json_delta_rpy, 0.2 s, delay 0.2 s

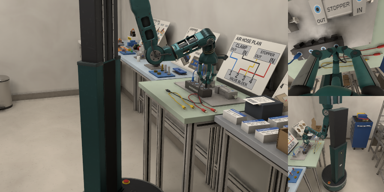R 362 252 90, 0 -1 -100, 4 -100 1, 3, tips 0 -8 153, 9 5 153, -10 6 153. Base. Camera 760 -1366 535, -40 86 -31, 91 43 1

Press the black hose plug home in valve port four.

{"arm": {"position": {"x": 0.1, "y": -0.1, "z": -6.1}, "grip": 0.00, "thumb": {"thumb_x": 0.0, "thumb_y": -8.1, "thumb_z": 5.7}, "index": {"index_x": 9.8, "index_y": 6.1, "index_z": 9.2}, "middle": {"middle_x": -9.7, "middle_y": 5.8, "middle_z": 9.3}}}
